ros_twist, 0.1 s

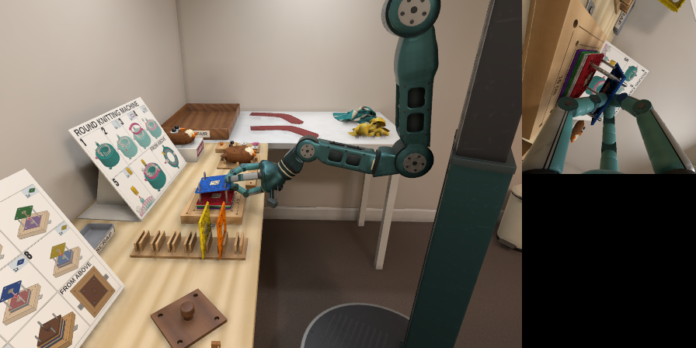R 465 167 97, 87 47 -13, 11 6 99, 0, tips 0 -12 151, 5 3 151, -5 3 151. Base. Camera -50 853 503, 47 -78 -41, -86 -51 -1

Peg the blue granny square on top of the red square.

twist: {linear: {x: 0.004, y: 0.003, z: -0.052}, angular: {x: -0.08, y: 0.21, z: 0.00}}
gripper: {position: 0.020}
thumb: {thumb_x: 0.000, thumb_y: -0.108, thumb_z: 0.090}
index: {index_x: 0.124, index_y: 0.074, index_z: 0.154}
middle: {middle_x: -0.123, middle_y: 0.071, middle_z: 0.153}
cmd_vel: {linear: {x: 0.000, y: 0.000}, angular: {z: 0.00}}
